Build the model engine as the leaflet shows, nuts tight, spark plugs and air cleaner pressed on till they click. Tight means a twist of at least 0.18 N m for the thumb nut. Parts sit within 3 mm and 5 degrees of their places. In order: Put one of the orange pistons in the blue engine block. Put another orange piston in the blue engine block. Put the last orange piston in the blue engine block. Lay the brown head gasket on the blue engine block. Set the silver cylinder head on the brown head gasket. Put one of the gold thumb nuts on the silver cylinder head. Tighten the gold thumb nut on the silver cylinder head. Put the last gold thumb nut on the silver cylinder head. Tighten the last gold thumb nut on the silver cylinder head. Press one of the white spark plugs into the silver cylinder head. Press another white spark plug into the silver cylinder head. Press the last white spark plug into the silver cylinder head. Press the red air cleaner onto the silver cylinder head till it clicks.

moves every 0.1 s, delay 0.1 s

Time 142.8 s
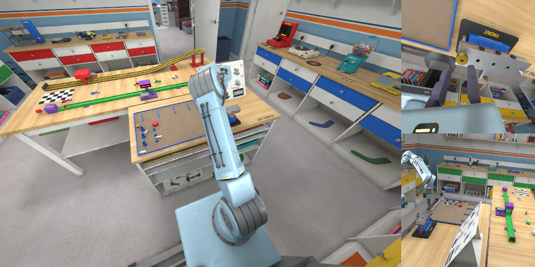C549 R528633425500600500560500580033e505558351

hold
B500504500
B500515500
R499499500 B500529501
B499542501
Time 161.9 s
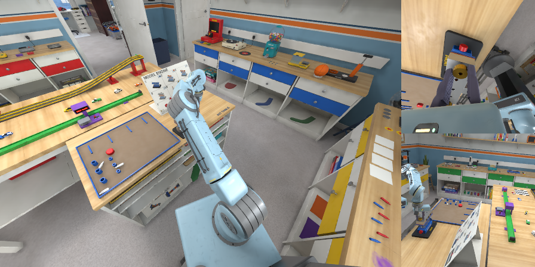C549 R494642434500600500596500474031e483580354

hold
hold
hold
hold
R502500503500476500500
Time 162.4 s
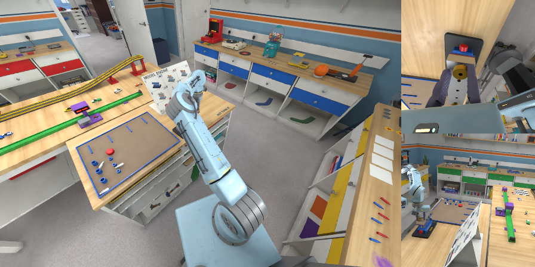C549 R494642434500600500594501467033e482581354

R503500506500453500500
R502499508500446500500
R499500507500445500500
R497500507500446500500
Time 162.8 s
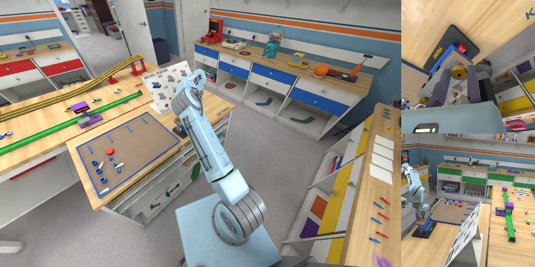C549 R494642436500600500595500532033e487578356

R495500506500445500500
R494500505500446500500
R494499503500446500500
R494500502500447500500
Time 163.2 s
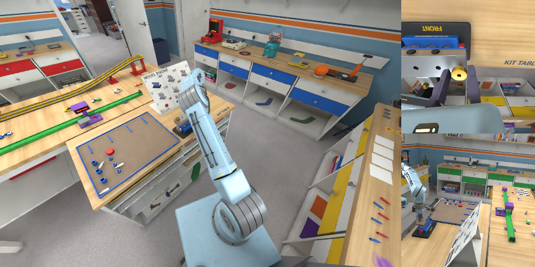C549 R492642438500600501541500591033e493576358

R493500501500445500500
R492500499500446500500
R493500498500446500500
R494500497500446499500
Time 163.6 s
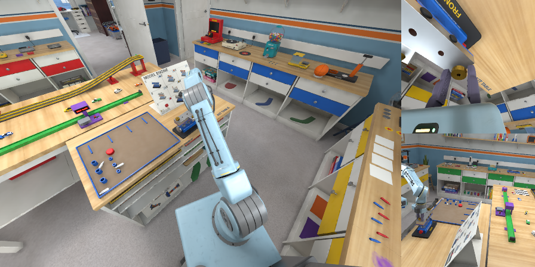C549 R489642439499600501469499595033e498574359

R495500495500446499500
R495500493500446500500
R497500493500446500500
R499500493500445500500
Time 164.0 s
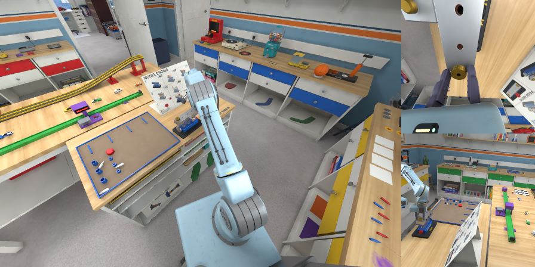C549 R487642437499600501410499543033e501571359

R500499493500446500500
R502500493500446499500
R503500493500446499500
R504500494500446500500
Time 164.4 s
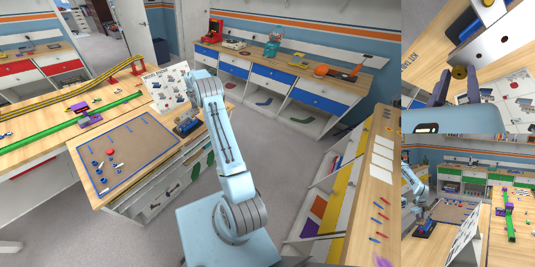C549 R487642433500600500407500462033e507567358

R506500495500445500500
R506500497500446500500
R507500497500446500500
R508500499500447500500
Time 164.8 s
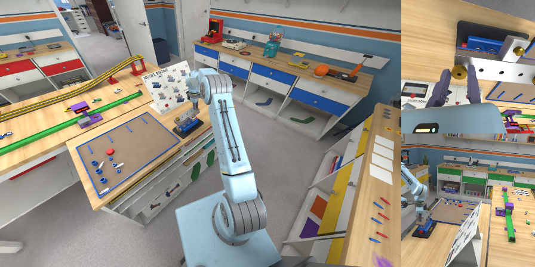C549 R489642431500600500475500403033e514564358

R507500501500446500500
R507500502500446500500
R506500503500448500500
R505500505500449500500
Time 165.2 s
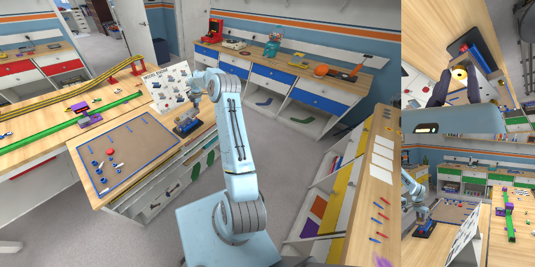C549 R493642431500600500554500416033e521564360

R503500506500450500486
R501501505500464500500
hold
R500500501
